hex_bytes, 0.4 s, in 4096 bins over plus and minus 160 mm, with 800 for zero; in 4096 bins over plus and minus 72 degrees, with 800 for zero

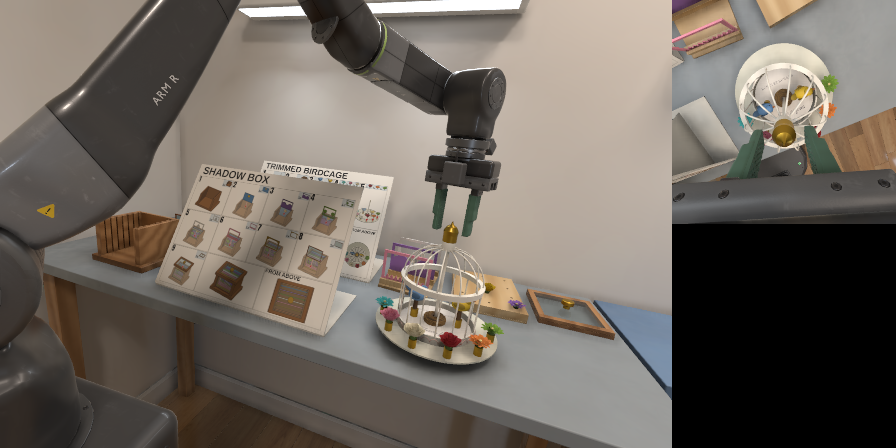R 222 137 586, 0 100 0, 76 0 -65, 44. Base. Camera 1162, 2 25 97, 100 -9 0

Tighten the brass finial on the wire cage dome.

6857974A67FE8028033C5800800800
